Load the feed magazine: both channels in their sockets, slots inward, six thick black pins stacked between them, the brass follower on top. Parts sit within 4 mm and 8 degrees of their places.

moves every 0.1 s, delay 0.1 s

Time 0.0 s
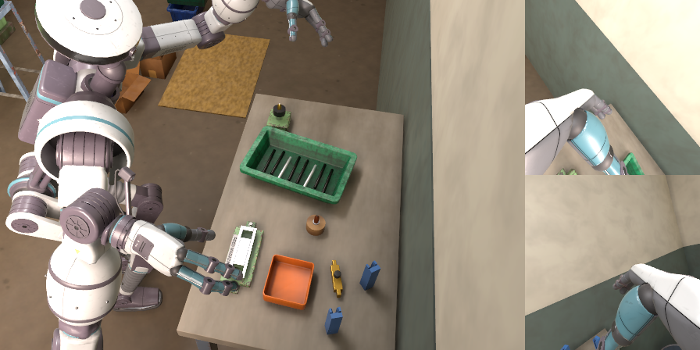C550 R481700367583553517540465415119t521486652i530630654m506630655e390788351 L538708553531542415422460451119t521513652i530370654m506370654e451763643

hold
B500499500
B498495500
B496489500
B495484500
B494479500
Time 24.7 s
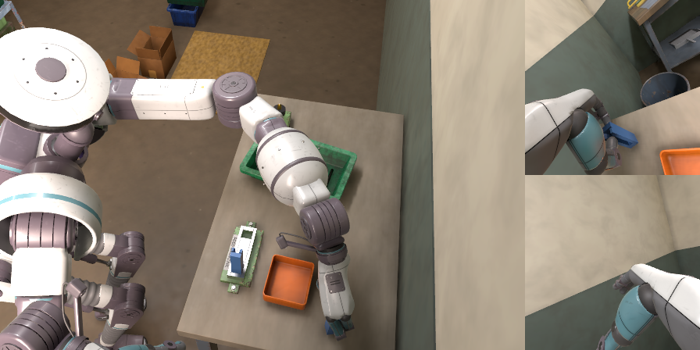C550 R471700310583553517540465415119t521486652i530630654m506630655e381788294 L543762361521598503486500599010t524462633i526418635m509446593e485713489

hold
Lt500498500
Lt500498500
Lt500498500
Lt500499498i501504498m500500499
Lt501492495i502511495m500500496
Lt501487493i502516493
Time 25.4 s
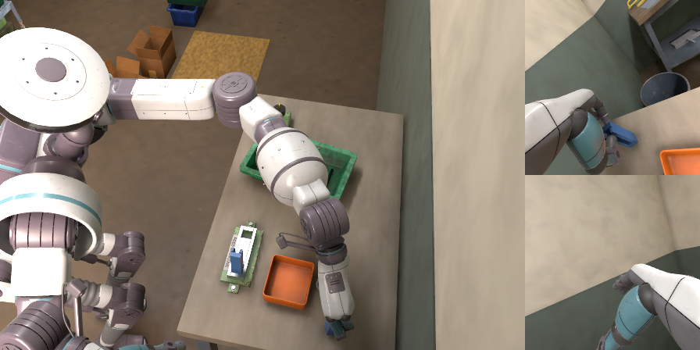C550 R471700310583553517540465415119t521486652i530630654m506630655e381788294 L543762361521598503486500599007t525459633i526418635m509446593e485713489

Li502514494m500500496
Lt502485493m500500496
Lt501489495i502511496m500500496
Lt501492496i501508497m500500496
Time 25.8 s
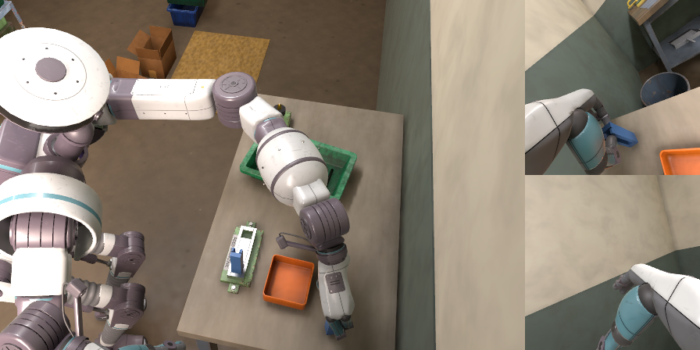C550 R471700310583553517540465415119t521486652i530630654m506630655e381788294 L543762361521598503486500599006t524459633i526420635m509446587e485713489

Lm500500496
Lm500500496
L500498500
L500489500m500499497e499491499
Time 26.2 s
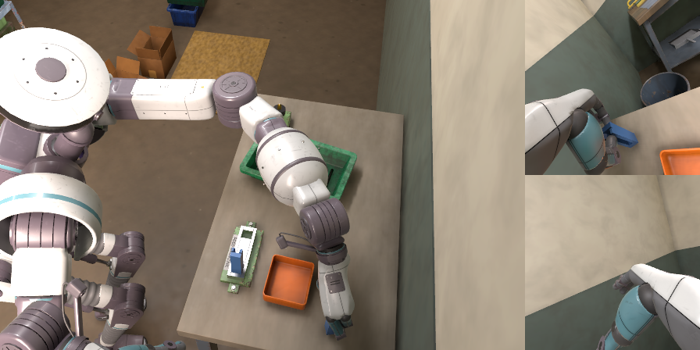C550 R471700310583553517540465415119t521486652i530630654m506630655e381788294 L543762361521598503486500599006t524459633i526420635m509446582e485713489

L500478501500499500500t502490495i502510496e498484500
L497463503499495501500t501488494i502512495m500499498e497478504
L494454505498490502500t502485493i503514494e496470507
L494456507497486502500t502483492i503516493
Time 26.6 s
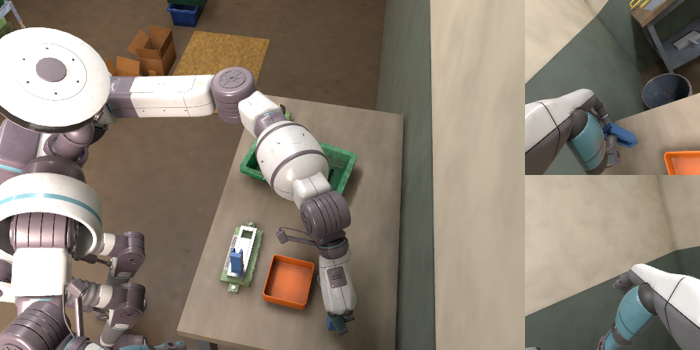C550 R471700310583553517540465415119t521486652i530630654m506630655e380788294 L543754361520598503483501598007t524459633i526421635m509444579e484707490

L494465507497483502500t503481490i503518491
L493474508496482502500t503479489i503520490
L492480509496482502500
L491485511497482502500e493474512
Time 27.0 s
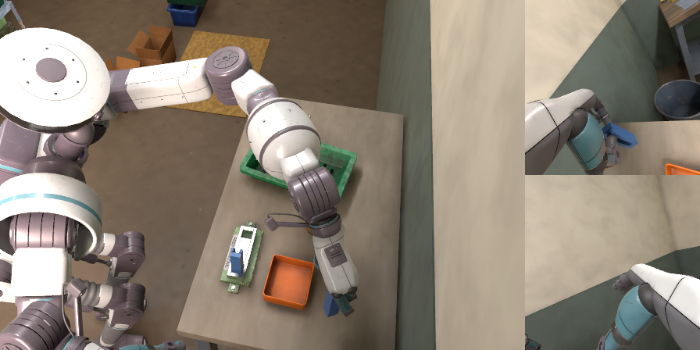C550 R471700310583553517540465415119t521486652i530630654m506630655e381788294 L540739364517599503460504592007t524459633i526421635m509444579e482695494

L490487513498482502500e492473511
L488489513498482502500e492476512
L487492513497482502500
L488494515498482502500e496489510
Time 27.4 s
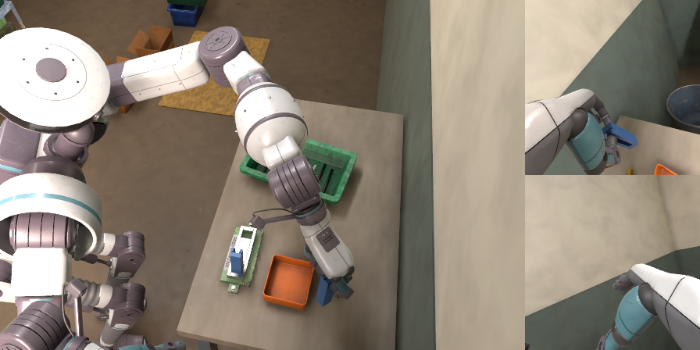C550 R471700310583553517540465415119t521486652i530630654m506630655e381788294 L536734369513599503437506578006t524459633i527421636m509444579e479685499

L487496515498482503500e499498509
L487497514498482503500e498496508
L488498515499481502500
L487498515500481502500
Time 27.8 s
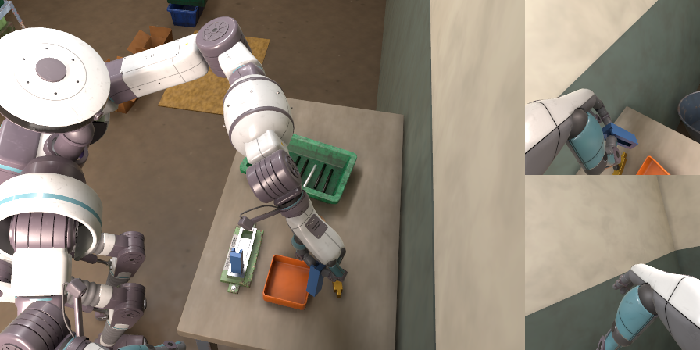C550 R471700310583553517540465415119t521486652i530630654m506630655e381788294 L531732376509600502419506558006t524459633i527421636m509444579e478681504

L486498514499482503500
L487499514499482503500
L488499515500482503500e494486499
L487499515500482502500e493484497
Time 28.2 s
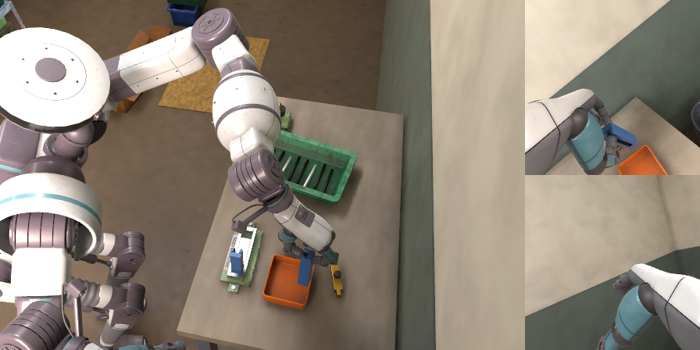C550 R471700310583553517540465415119t521486652i530630654m506630655e381788294 L526732381505600502407504537006t524459633i527421636m509444579e476677506

L486499514500482502500
L486499514501482503500
L487499514501482503500e500499495
L488499514501481503500e504508497
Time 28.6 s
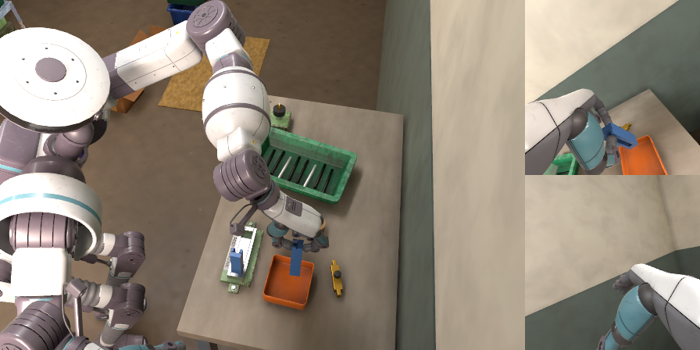C550 R471700310583553517540465415119t521486652i530630654m506630655e381788294 L519732389501600502400501507006t524459633i527421636m509444579e474671505

L487499515501481503500
L487500515501482503500
L486499514501482503500
L486499514502482503500
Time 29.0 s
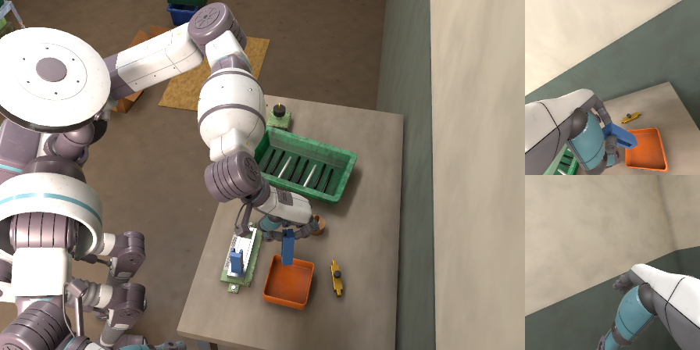C550 R471700310583553517540465415119t521486652i530630654m506630655e381788294 L514732395497600502402497479006t524459633i527421636m509444579e474673504

L487499514502482503500
L487499514502482503500
L487499514502482503500e496492494
L487499514503482503500e493486493
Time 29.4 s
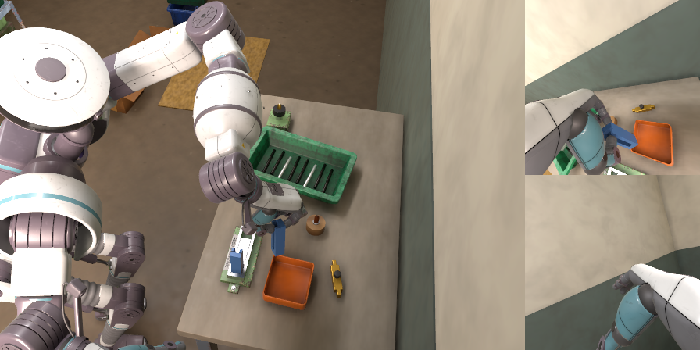C550 R471700310583553517540465415119t521486652i530630654m506630655e381788294 L508732402493600502411495454006t524459633i527421636m509444579e474671503

L486499514503482504500e494488494
L486499514503482504500e497494495
L488499514502482503500e498496497
L488500514503482503500t505479489e498497498
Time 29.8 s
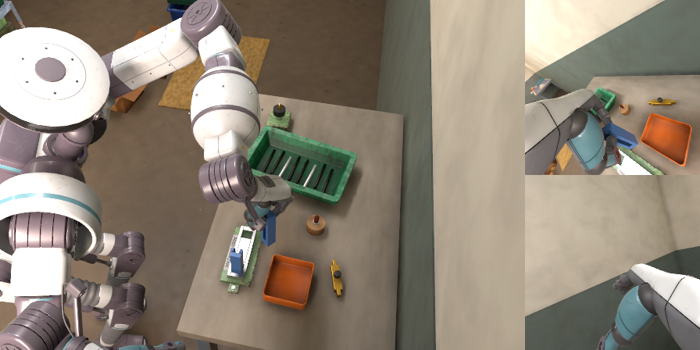C550 R471700310583553517540465415119t521486652i530630654m506630655e380788294 L503732407489599502425493434006t524459633i527421636m509444579e472667501

L487500515503482504500e499498498
L487502515503482504500e499498498
L487503515503482503500e497495500
L485507516504482503500e496493500
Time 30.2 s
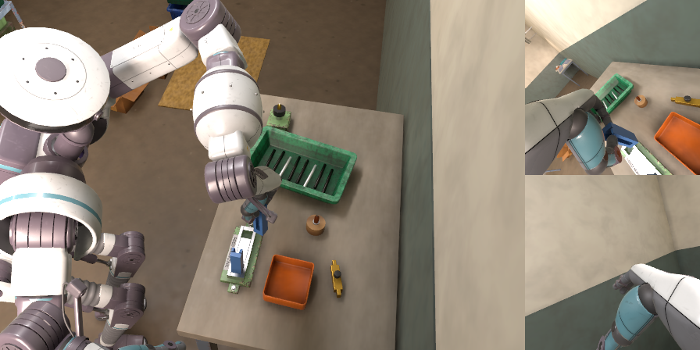C550 R471700310583553517540465415119t521486652i530630654m506630655e381788294 L497732414485599502448494415006t526459634i527421636m509444579e471666501

L485511517504482504500e497494501
L486524515503483504500e504507503
L490536512503485503500e510518501
L494539507502491502500e510519499
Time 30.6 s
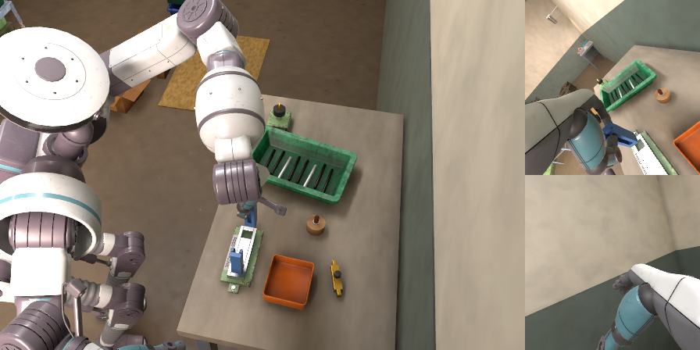C550 R471700310583553517540465415119t521486652i530630654m506630655e380788295 L491738421481598502473497404006t526459634i527421636m509444579e471665503

L497531502501496502500e511522500
L498517500e509519501
L500505500500500500500
L500499501
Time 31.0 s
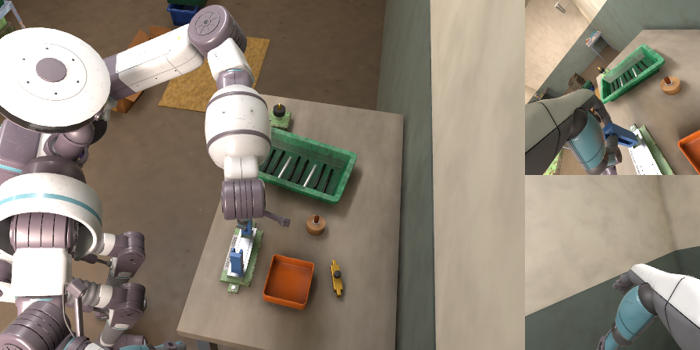C550 R471700310583553517540465415119t521486652i530630654m506630655e381788294 L489752423478598502481498402006t526459634i527421636m509444579e475674503

hold
hold
hold
L499505500499502500500
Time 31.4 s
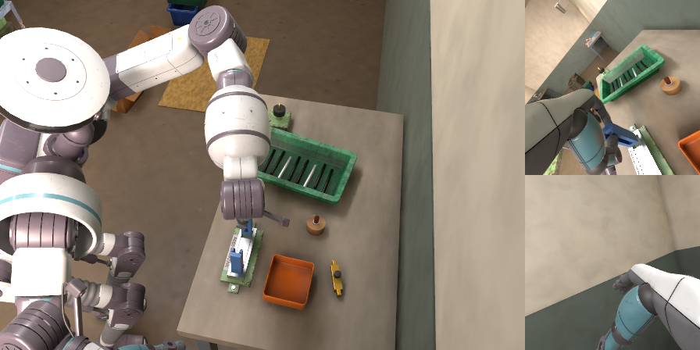C550 R471700310583553517540465415119t521486652i530630654m506630655e381788294 L489752423479598502481498402006t526459634i527421636m509444579e475674503

L499511501498503500500
L499513501498503500500
L500512501
L500510500500500499500
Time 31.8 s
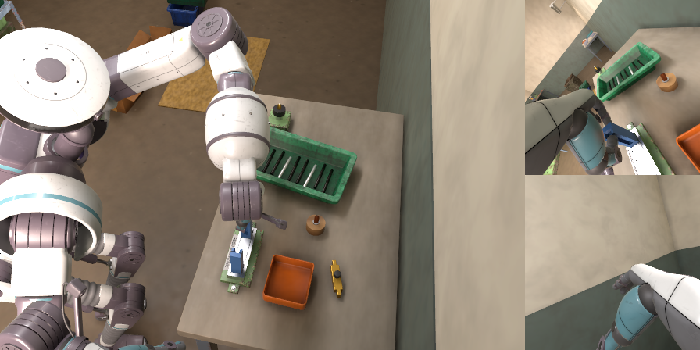C550 R471700310583553517540465415119t521486652i530630654m506630655e381788294 L489756424478598501478496403006t526459634i527421636m509444579e476676504

L499509500
L499505500
L500502500
hold
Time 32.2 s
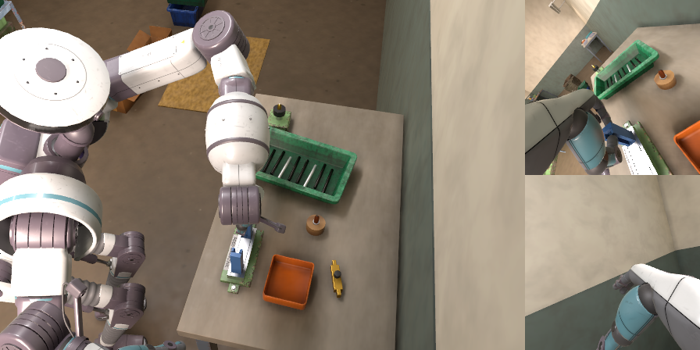C550 R471700310583553517540465415119t521486652i530630654m506630655e381788294 L489759424479598501478496403007t526460634i527421635m509444579e477678504

hold
L500502500t502483492i502515493
Lt501494498i501505498
Lt500501500i501500500
Li500499500
Lt500501500
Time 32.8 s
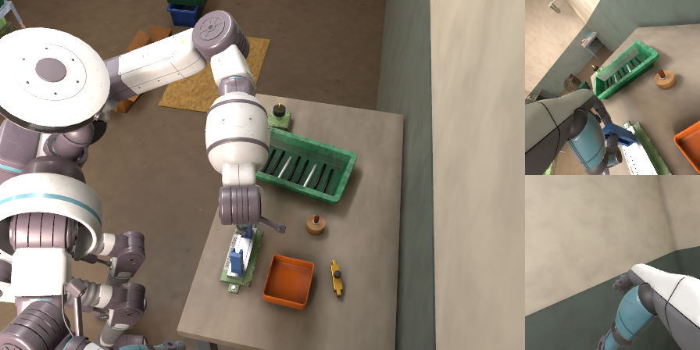C550 R471700310583553517540465415119t521486652i530630654m506630655e381788294 L489759424479598501478496403007t526460634i527421635m509444579e477678504

Lt500501500i499499500
Lt500503500i500497500
Lt500509500i499493500m500501504
Lt499510501m500500507
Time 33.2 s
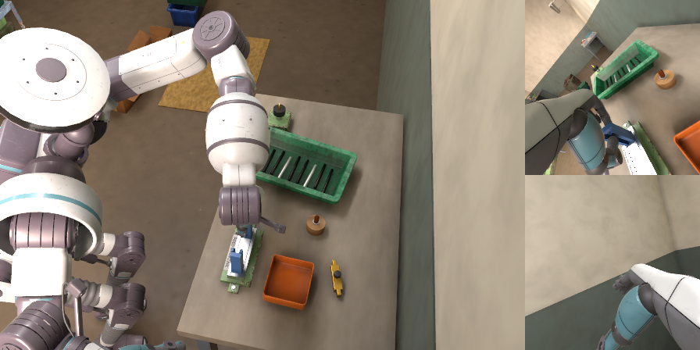C550 R471700310583553517540465415119t521486652i530630654m506630655e381788294 L489760424479598501478496403010t526462634i526419636m509444579e477678504

Lt499505500i499497500m500500507
Lt499501499m500500508
Lm500501506
L500499500m500501505
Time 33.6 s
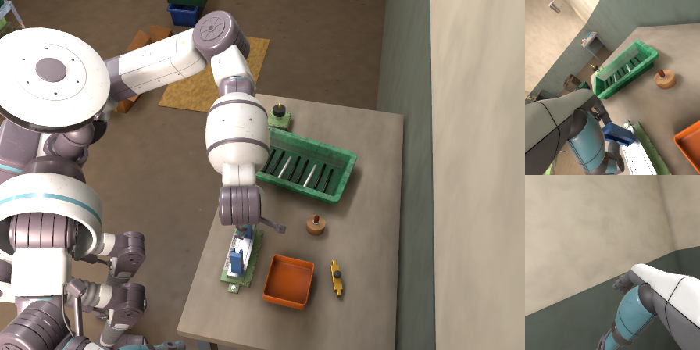C550 R471700310583553517540465415119t521486652i530630654m506630655e381788294 L489760424479598501478496403021t525470634i525413636m509445586e477678504

L502493500
L504485501m500500502e496490500
L505474503499502499500e486470501
L507466507499504496500e481462507
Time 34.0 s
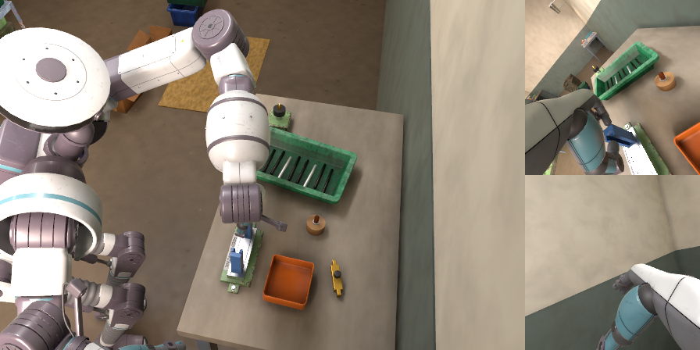C550 R471700310583553517540465415119t521486652i530630654m506630655e381788294 L490757424479598501478496403020t524470633i525414636m509446592e476676504

L508472515497508492500e484472520
L510486523496511489500e487482533
L510496524496512487500
L509498521496513487500
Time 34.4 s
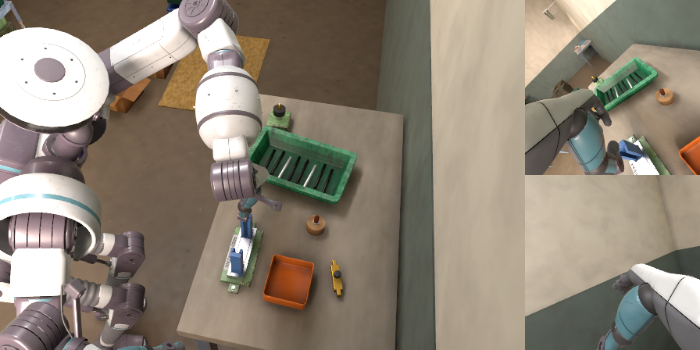C550 R471700310583553517540465415119t521486652i530630654m506630655e380788294 L494746429489599499467495406020t524470633i525414636m509446593e469664512

L506500517497513487500e495502533
L506500516498513487500e495504532
L506501517499514487500
L507501517499514487500
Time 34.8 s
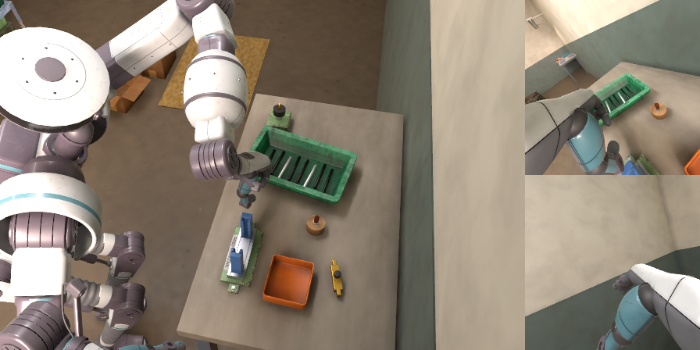C550 R471700310583553517540465415119t521486652i530630654m506630655e380788295 L498746437508600494449499414020t524470633i525414636m509446593e467663526

L507500517499514487500
L507500518500514488500
L507501519502514488500e493509532
L508501519502514489500e496520536
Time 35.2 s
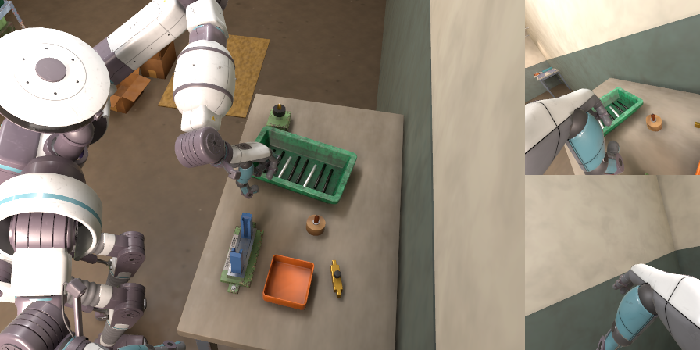C550 R471700310583553517540465415119t521486652i530630654m506630655e381788294 L502746443522597491434508425020t525470633i525414636m509446593e462663539

L509501520503515490500e495524540
L509501521504515490500e491521540
L509501521504516491500e488523540
L509501520505516492500e486525543
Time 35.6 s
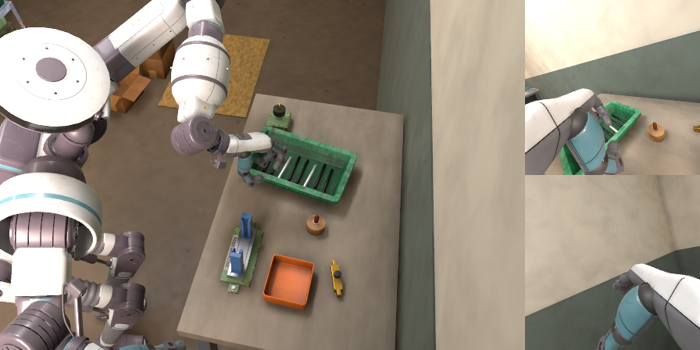C550 R471700310583553517540465415119t521486652i530630654m506630655e381788294 L507746453536592488420524444020t525470633i525414636m509446593e460671554

L511501522506516494500e481521543
L511501522506517496500e477524545
L511500522507517497500e476528544
L511500523507517498500e472522540
